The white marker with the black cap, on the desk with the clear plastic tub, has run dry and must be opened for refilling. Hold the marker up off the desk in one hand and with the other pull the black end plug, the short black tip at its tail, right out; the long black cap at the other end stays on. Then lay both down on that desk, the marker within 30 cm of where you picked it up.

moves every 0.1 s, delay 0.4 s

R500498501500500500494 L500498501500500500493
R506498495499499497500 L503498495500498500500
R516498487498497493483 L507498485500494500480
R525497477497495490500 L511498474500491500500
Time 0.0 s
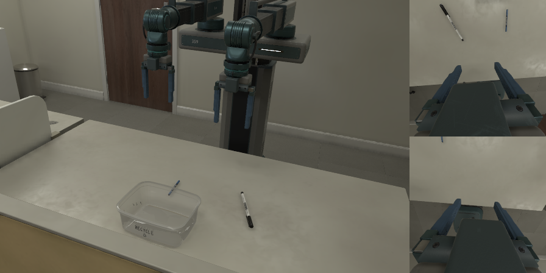C526 R467594508500600500406500535080e473531533 L523594464500600501407500536080e533531488

R533495470496494486472 L514498466500488500467
R537492467495494484500 L517498462500486500500
R537489467495493483484 L517498461499486500466
R538487467496493482500 L517498461499486500500
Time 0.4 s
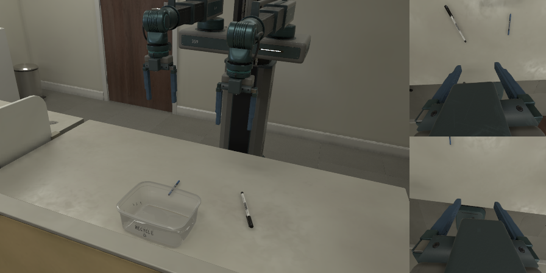C526 R471594504507600498406507532079e473531531 L525594460500600501405500530080e534531484

R538484466497493482495 L517498462500486500500
R538482466497493483500 L514498467500488500500
R537480467497494483500 L511497476500491500500
R537477468498494483500 L506497488499495500500
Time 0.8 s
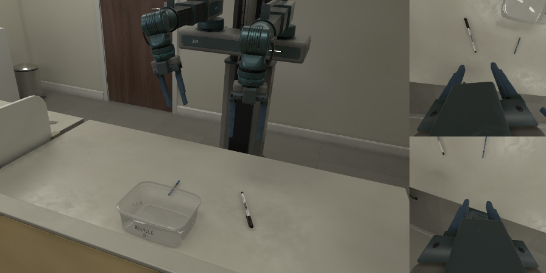C526 R488590487533594493408534520041e473531517 L532594441500600500400500508049e540531465

R537475467498493482500 L503497496
R532477472499494485500
R524481480499496489500
R514487489500498493500
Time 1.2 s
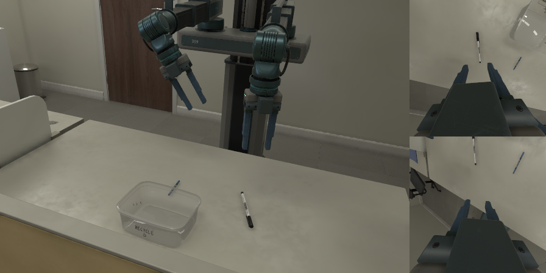C526 R504583472557582493418557510036e473531501 L536594429500600501400500494046e543531453

R505492496500499497500
R500496500
hold
hold
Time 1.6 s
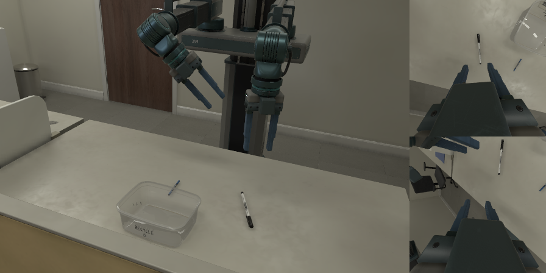C526 R514576462569572497428570504036e475531491 L537594429500600500400500494046e544531454

hold
hold
hold
L499497502
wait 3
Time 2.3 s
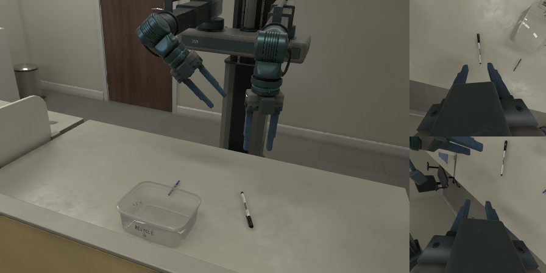C526 R515576461571571497429571503036e475531489 L537594429500600500400500494046e544531454

R500499501 L500499501
R500504501e500506499 L500503501e500506498
R500510501e500512499 L500510501e500512498
R500516501e500518499 L500516501e500518498
R500521501e501521499 L500521500e500521498
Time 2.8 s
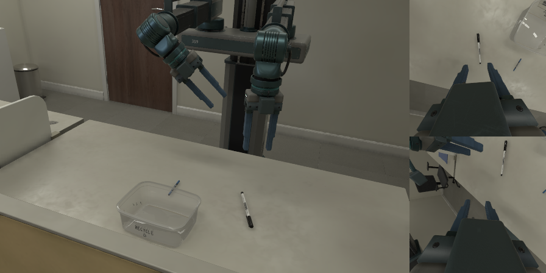C526 R515576461571571497429571503036e475531489 L536594429500600500400500494046e543531454

R500526501e503522499 L500526501e500522498
R500525501e502522499 L500526501e500522498
R500524501e501522499 L500526501e500522498
R500524501e500522499 L500527501e499522498
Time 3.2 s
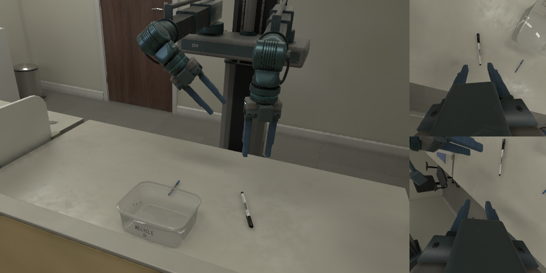C526 R515583462570571497429570503036e475538489 L536601429500600500400500494046e543538454

R500523501e500522499 L500526501e500522498
R500523501e500522499 L500527501e500522498
R500522501e499522499 L500526501e499522498
R500522501e500522499 L500526501e499522498
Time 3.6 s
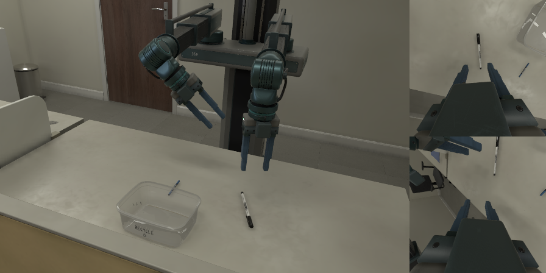C526 R515593461569572497428569503036e475546489 L536610429500600500400500494046e543546454

R499522501e500522499 L500525501e499522498
R499523501e500522499 L500526501e499522498
R500523501e500522499 L500526501e499522498
R500523501e500522499 L500525501e499522498
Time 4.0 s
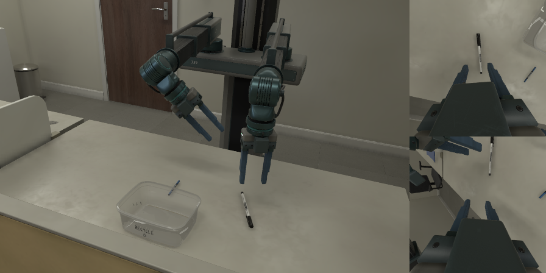C526 R515603461569572497428569503036e475556489 L536620429500600500400500494046e543556454

R500519501e499522499 L500522500e499522498
R500513501e497519499 L500516500e499519498
R500506501e498511499 L500508501e500511498
hold
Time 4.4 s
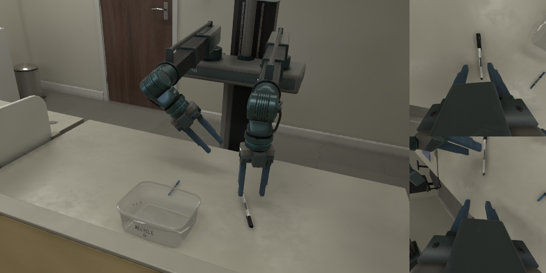C526 R515613462569572497428569503036e475566489 L536630429500600500400500494046e543566454

hold
hold
hold
R500498501
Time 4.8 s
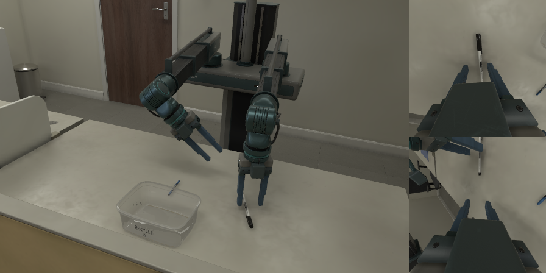C526 R515618462571571497429571503036e475573489 L536637429500600500400500494046e543573454

R500502501e500505499 L500502501e499505498
R500508501e499511499 L500508501e499511498
R500511500e499514499 L500511500e499514498
R500507500e499510499 L500507500e499510498
R500501501 L500501501
hold
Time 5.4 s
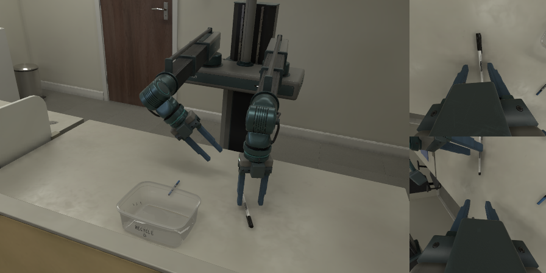C526 R515619462571571497429571503036e475574489 L537637429500600500400500494046e543574454

hold
hold
L498498501500500500485
L496498502500500500480
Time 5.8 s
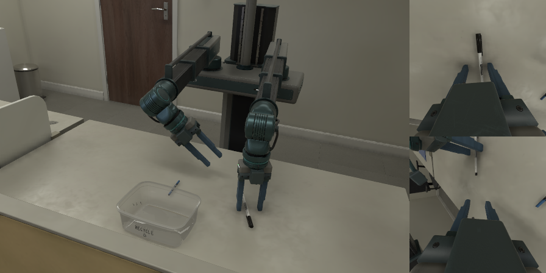C526 R515623462571571497429571503036e475578489 L536641429500600500400500494046e543578454

L495498502
L496498502
L497498501
hold
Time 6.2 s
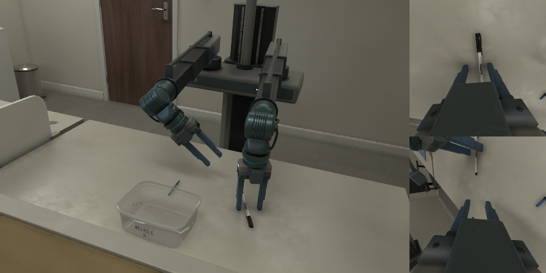C526 R515623462571571497429571503036e475578489 L536641430500600500400500494046e543578454

L500498501500500500474
hold
hold
hold
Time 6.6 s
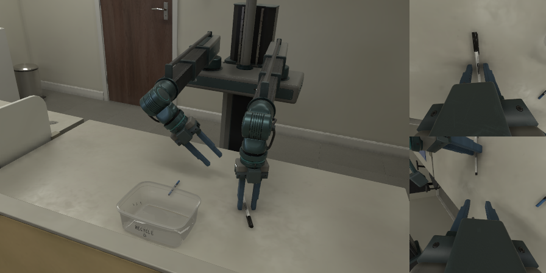C526 R515623462571571497429571503036e475578489 L535641430500600500400500494026e542578454

L500498500500500501500
R501498501 L499498500499500504500
R503498500 L499497501499500509500
R505497500 L499495501499500514500
R505497499 L499492501498500517500
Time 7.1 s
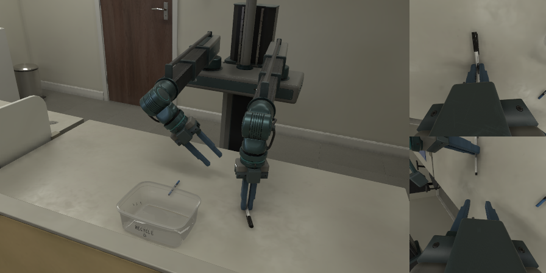C526 R515623462571571497429571503036e475578489 L535641430500600500400500494007e542578454

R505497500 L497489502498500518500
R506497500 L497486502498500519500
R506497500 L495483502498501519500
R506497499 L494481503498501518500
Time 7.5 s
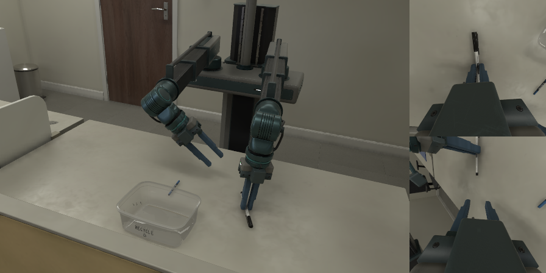C526 R516623461571571497429571503036e476578489 L534641430488599500401488494007e548578455

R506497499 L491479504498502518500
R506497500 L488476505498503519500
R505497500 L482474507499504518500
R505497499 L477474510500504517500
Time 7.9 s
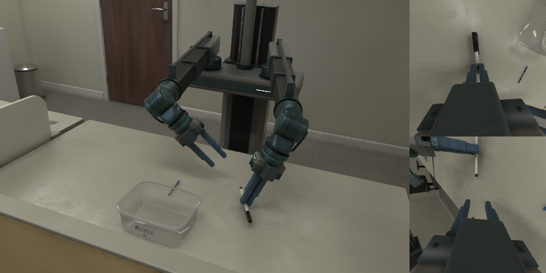C526 R518623461571571497429571503036e478578488 L533636430461592498408461495008e562578457

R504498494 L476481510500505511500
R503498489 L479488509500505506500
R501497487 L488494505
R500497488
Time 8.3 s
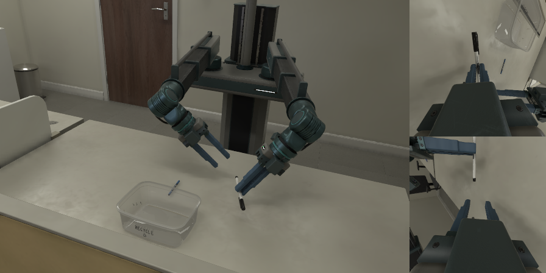C526 R521623460571571497429571503036e480578488 L527627433438578499422438499008e570578458

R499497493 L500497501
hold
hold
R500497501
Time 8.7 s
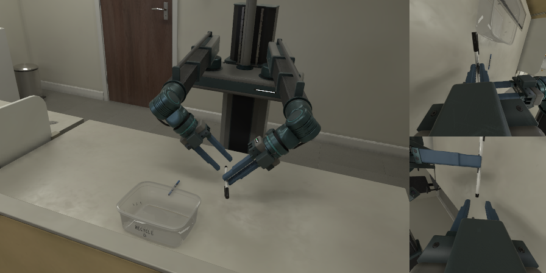C526 R522623456571571497429571503036e481578483 L519623436429571504429429503008e568578459

hold
hold
hold
hold
hold
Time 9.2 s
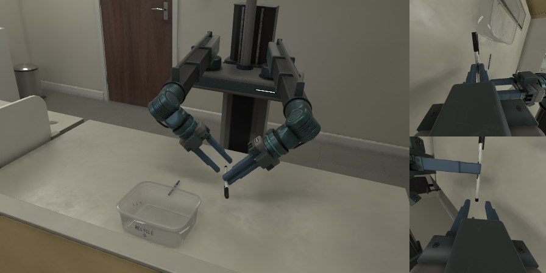C526 R522623454571571497429571503036e481578481 L519623436429571504429429503007e568578459

hold
R502498500500500501486
R504499499500500501464
R504499499
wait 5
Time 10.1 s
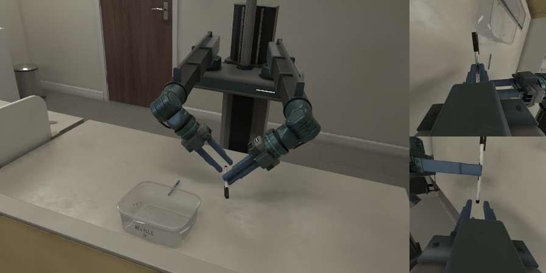C526 R523623453570571497429570503021e482578481 L519623436429571504429429503007e568578459

R500497504
R500497508
R500497514
R500498519 L500497500
R500498522
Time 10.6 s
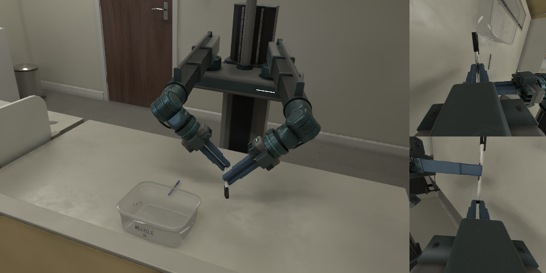C526 R523623453570571497429570503007e482578481 L519623436429571504429429503007e568578459

R500497523
R500497520
R500498515
R500498508
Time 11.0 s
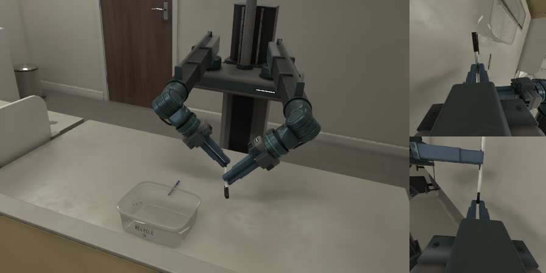C526 R524623459570571497429570503007e482578485 L519623436429571504429429503007e568578459

hold
hold
hold
hold
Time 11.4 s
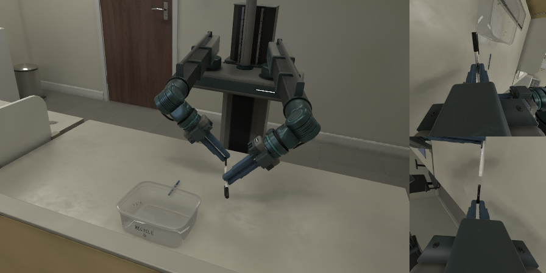C526 R524623466570571497429570503007e483578493 L519623436429571504429429503007e568578459

R487499501500500501500 L512499501500500499500
R473502502500500503500 L525502501500500497500
R463508503500500507500 L533510501499500491500
R460515503500500512500 L535518501499500485500
R465519502500500516500 L529521501500500482500
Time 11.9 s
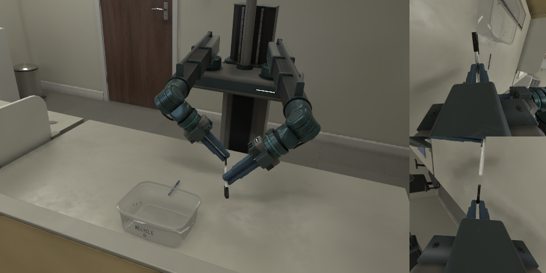C526 R523623467570571497429570503007e483578494 L520623436429571504429429503007e568578459

R473521502500500519500 L521520501500500481500
R482519502500500520500 L514518501500500481500
R486516501500500520500 L510516501500500480500
R490513501500500520500 L507513500500500480500
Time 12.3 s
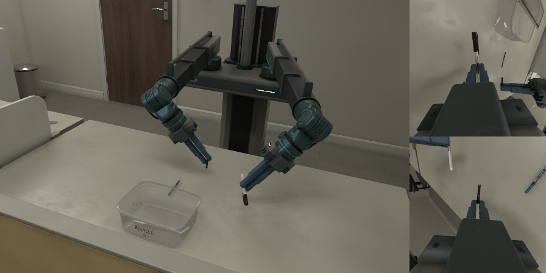C526 R508628468560580497420560504007e475578495 L534629436441581503420441503007e574578459

R493511501500500520500 L506510500500500480500
R495508501500500520500 L504507501500500481500
R497505501500500519500 L502504501500500482500
R498501501500500515500 L501501501499501485500
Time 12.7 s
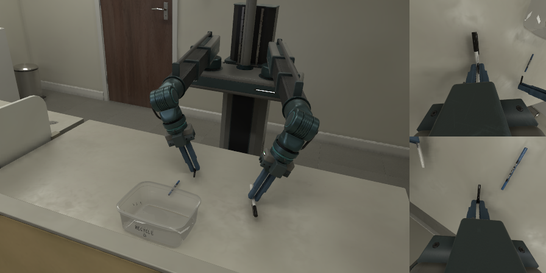C526 R500637468535594498407535504007e480578495 L540637435466594502406466504007e567578459

R499499501500500510521 L501499501499501490521
R499498500500500505500 L501498501500500495500
R500498500
hold
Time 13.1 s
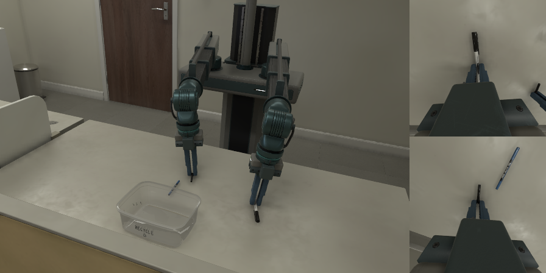C526 R498641468505600500400505505007e496578494 L541641435495600501400495504007e551578459

hold
R500498501
hold
hold
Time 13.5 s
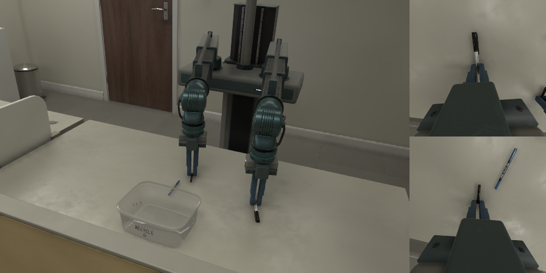C526 R498641468501600500400501505014e498578494 L542641435500600500400500505007e548578459

hold
hold
hold
R500497501 L499497501
R500493501e500495499 L499493501e499495499
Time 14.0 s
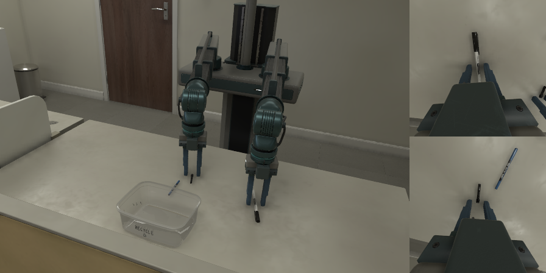C526 R498641468501600500400501505028e498578494 L542641435499600501400499504028e549578459

R500486501e500488499 L500486501e499488499
R500478501e500482499 L500477501e500482499
R500471501e500478499 L500471501e500478499
R500469501e500477499 L500468501e500477499
R500469501e500478499 L500469501e500478499
R500469500e499478499 L500469501e500478499
R499469500e499478499 L500469501e499478499
